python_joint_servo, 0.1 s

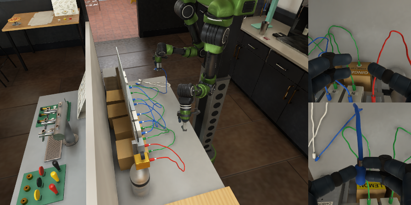R joints 0 -33 140 -39 -97 -99, 267 -285 300, 8 2 -100, -6 100 2, 7, tips 0 -12 127, 12 12 129, -12 13 130. L joints 38 -11 135 -18 -99 -146, 310 417 351, 0 -18 -98, 20 96 -18, 23, tips 0 20 130, 12 -19 130, -12 -19 131. Torso joints 816. Base. Camera 657 1143 1229, -18 -73 -66, -97 26 -2
right.servo_j([-0.003, -0.583, 2.440, -0.679, -1.697, -1.736])
right.gripper.move(0.007)
right.move_thumb(0.000, -0.012, 0.127)
right.move_index(0.012, 0.012, 0.129)
right.move_middle(-0.012, 0.013, 0.130)
left.servo_j([0.663, -0.184, 2.351, -0.310, -1.731, -2.541])
left.gripper.move(0.023)
left.move_thumb(0.000, 0.020, 0.130)
left.move_index(0.012, -0.019, 0.130)
left.move_middle(-0.012, -0.019, 0.131)
torso.move(0.816)
base.move(0.000, 0.000, 0.000)

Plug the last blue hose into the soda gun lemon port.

right.servo_j([-0.243, -0.678, 2.487, -0.687, -1.801, -1.526])
right.gripper.move(0.000)
right.move_thumb(0.000, 0.004, 0.115)
right.move_index(0.012, -0.001, 0.122)
right.move_middle(-0.012, -0.002, 0.122)
left.servo_j([0.661, -0.183, 2.350, -0.311, -1.731, -2.540])
left.gripper.move(0.022)
left.move_thumb(0.000, 0.021, 0.130)
left.move_index(0.012, -0.020, 0.130)
left.move_middle(-0.012, -0.019, 0.130)
base.move(0.000, 0.000, 0.001)
